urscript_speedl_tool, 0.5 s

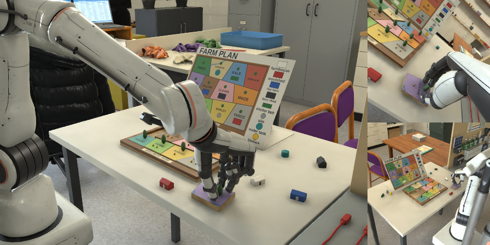R 80 444 734, 6 100 7, 66 -9 74, 24, tips 21 44 177, 34 89 178, 9 89 178, -14 57 94, -30 56 84. Base. Camera 1284, 0 35 93, 100 1 0

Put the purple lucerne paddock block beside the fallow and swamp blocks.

speedl(in_tool([0.000, 0.000, 0.000, 0.00, 0.00, 0.00]), a=5)
rq_move(234)
set_thumb([0.000, 0.017, -0.002])
set_index([0.000, -0.011, 0.000])
set_middle([0.000, -0.015, -0.001])
set_ring([0.000, 0.000, 0.000])
set_little([0.000, 0.000, 0.000])
set_base([0.000, 0.000, 0.000])
